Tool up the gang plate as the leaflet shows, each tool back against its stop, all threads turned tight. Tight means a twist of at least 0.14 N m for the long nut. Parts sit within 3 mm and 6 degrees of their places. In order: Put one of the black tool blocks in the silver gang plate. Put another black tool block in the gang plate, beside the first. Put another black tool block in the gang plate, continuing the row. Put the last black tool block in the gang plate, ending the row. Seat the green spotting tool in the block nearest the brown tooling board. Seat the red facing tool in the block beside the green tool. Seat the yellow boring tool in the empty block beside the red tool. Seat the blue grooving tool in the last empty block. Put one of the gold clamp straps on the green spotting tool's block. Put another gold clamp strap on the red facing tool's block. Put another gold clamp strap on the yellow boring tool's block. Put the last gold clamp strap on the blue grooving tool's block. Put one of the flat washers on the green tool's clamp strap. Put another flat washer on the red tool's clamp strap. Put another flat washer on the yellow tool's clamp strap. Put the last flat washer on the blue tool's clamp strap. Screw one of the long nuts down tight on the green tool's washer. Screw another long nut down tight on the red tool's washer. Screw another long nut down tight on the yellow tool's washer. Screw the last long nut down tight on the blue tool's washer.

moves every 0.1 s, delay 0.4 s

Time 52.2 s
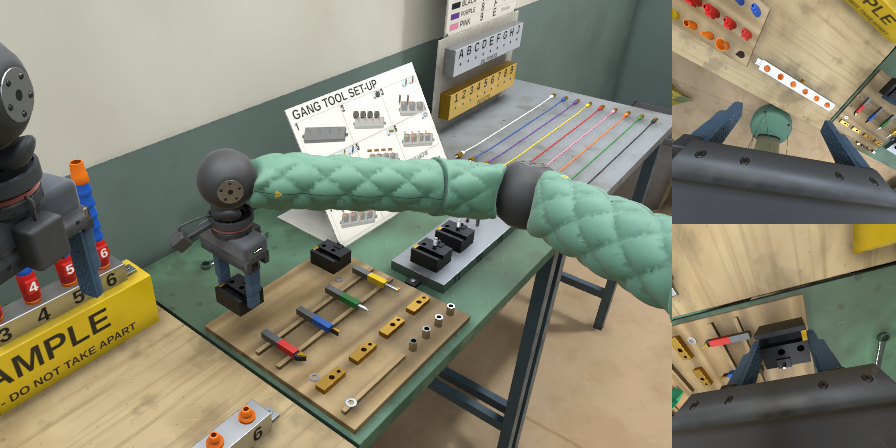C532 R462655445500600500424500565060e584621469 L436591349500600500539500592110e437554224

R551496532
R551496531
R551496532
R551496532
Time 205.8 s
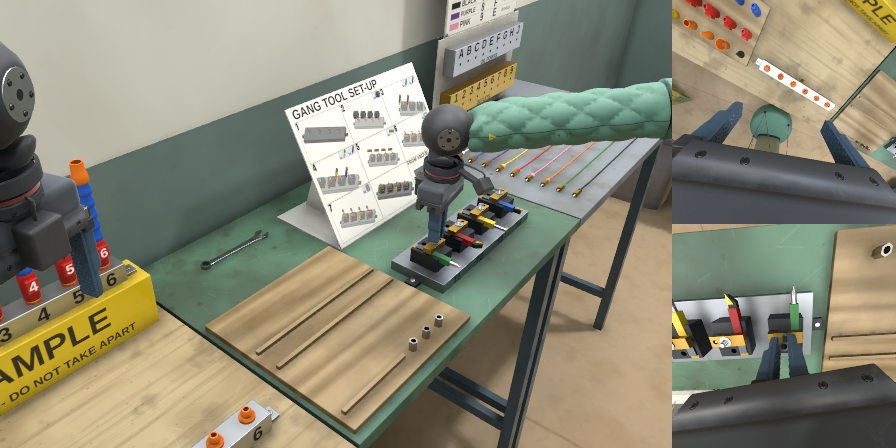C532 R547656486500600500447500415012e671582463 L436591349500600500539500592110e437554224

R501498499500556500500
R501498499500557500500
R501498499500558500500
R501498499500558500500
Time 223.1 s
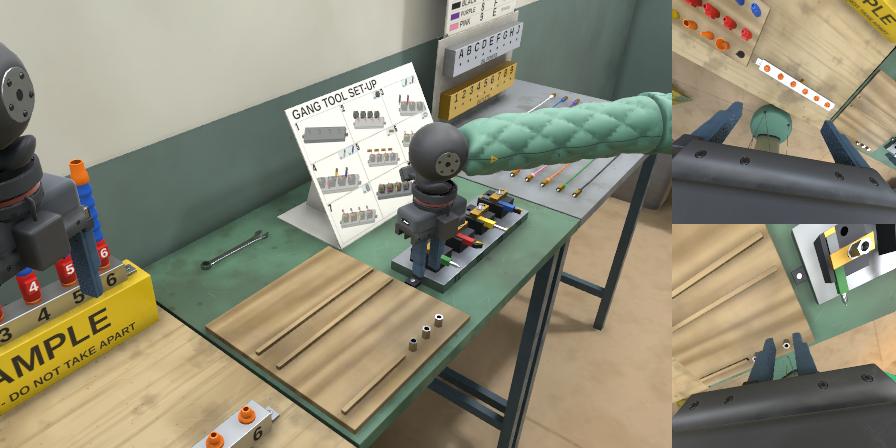C532 R538650451500600500576500565025e664588466 L436591349500600500539500592110e437554224

R493510471500458500500
R493518473500462500500e478519506
R495523478500469500500e482514505
R497518486500480500500e486512503
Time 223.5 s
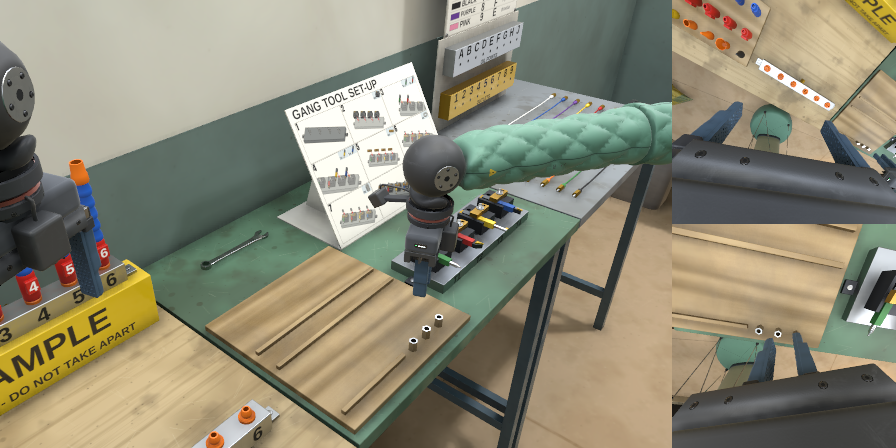C532 R534650439500600500523500597025e658593469 L436591349500600500539500592110e437554224

R499510492500490500500
R500504495500496500500
hold
hold
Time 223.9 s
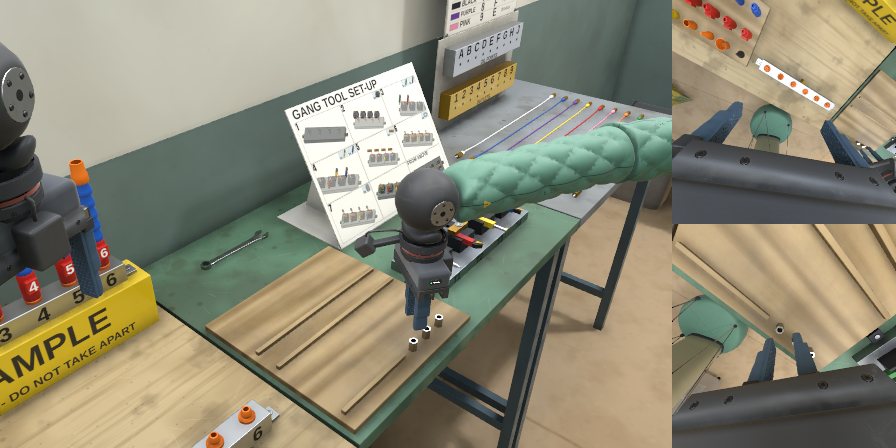C532 R531659429500600500472500596025e651599470 L436591349500600500539500592110e437554224

hold
R501502499
R501506499
R501510499
R501512499
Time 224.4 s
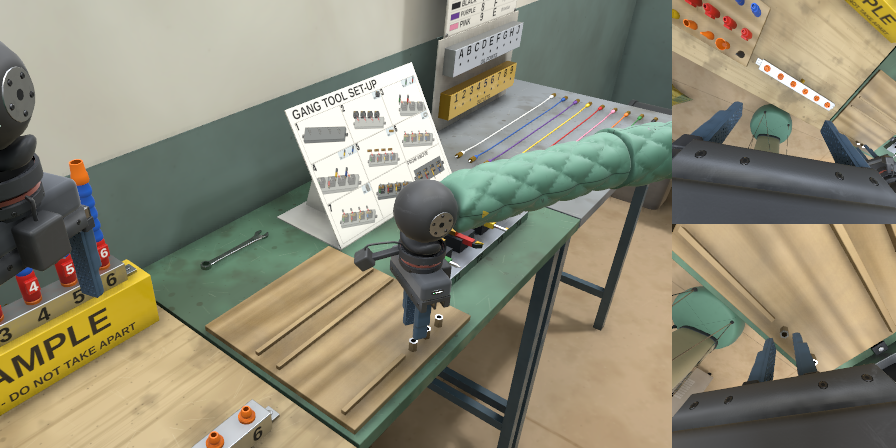C532 R531661428500600500467500594025e650601471 L436591349500600500539500592110e437554224

R501513499
R500512499
R500508499
R501504499
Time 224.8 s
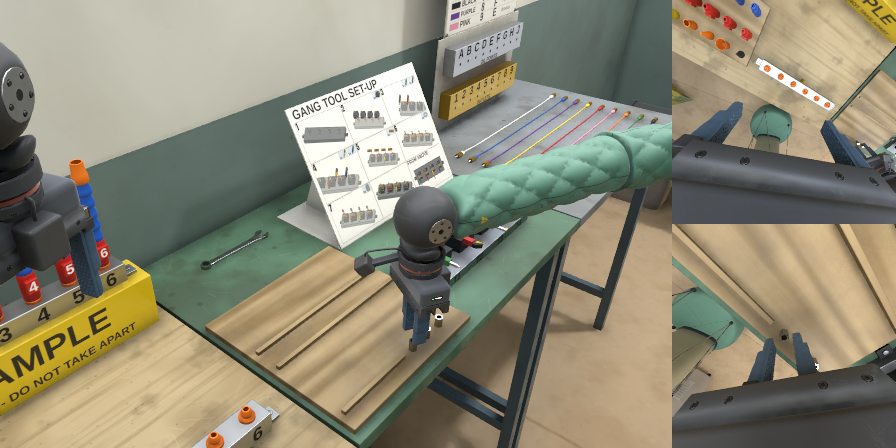C532 R531665428500600500467500594025e650601471 L436591349500600500539500592110e437554224

hold
hold
R500498499500500501484
hold
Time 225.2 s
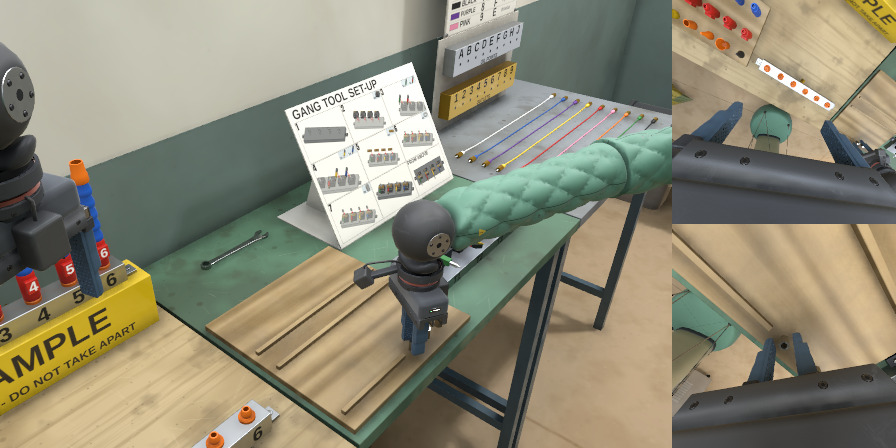C532 R531670428500600500467500594025e649602471 L436591349500600500539500592110e437554224

hold
hold
hold
hold
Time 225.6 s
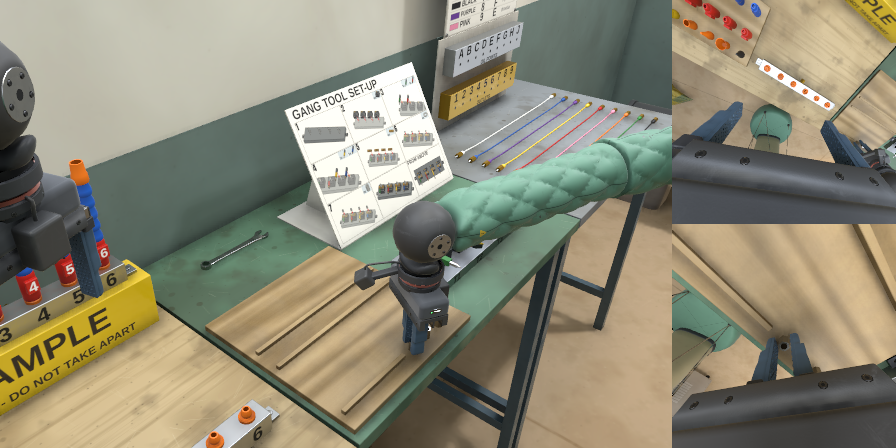C532 R531670428500600500467500594012e650602471 L436591349500600500539500592110e437554224

R501494498
R501487499
R501474500500499500500
R502462502500497499500
R506456512500489500500
R511460523500480500500
R516472536500471500500
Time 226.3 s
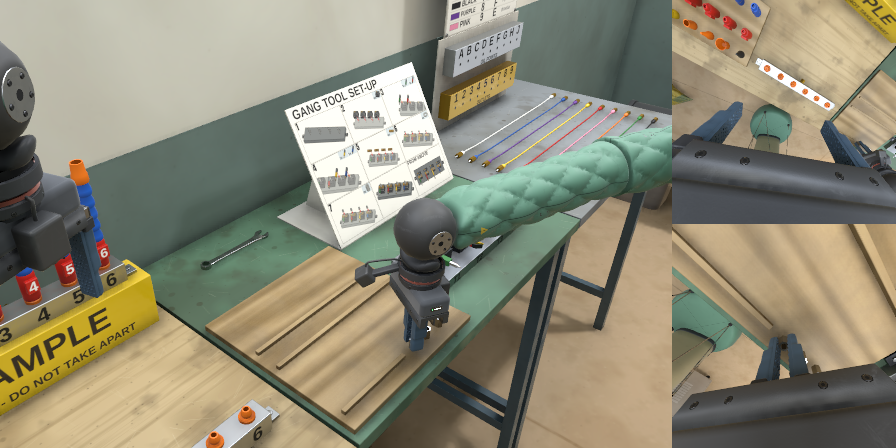C532 R531668428499600500467500594012e650602471 L436591349500600500539500592110e437554224

R519486545500464499500
R521494550500460500500
R521498549500460500500
R521498551501459500500
